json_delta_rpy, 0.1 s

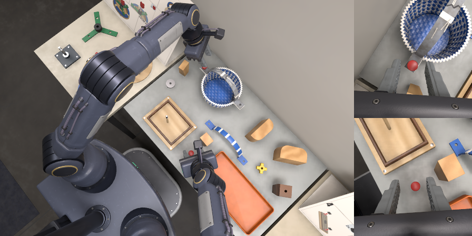R 367 -45 906, 20 44 -88, 91 -41 0, 40. L 622 169 962, 19 -36 -91, -88 -47 0, 36. Base. Camera 280 -59 1805, 14 15 -98, 75 -66 0

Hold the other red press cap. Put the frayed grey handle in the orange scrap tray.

{"right": {"position": {"x": 5.8, "y": 2.0, "z": 18.0}, "rotation": {"roll": 0.8, "pitch": -0.2, "yaw": 1.2}, "grip": 0.42}}
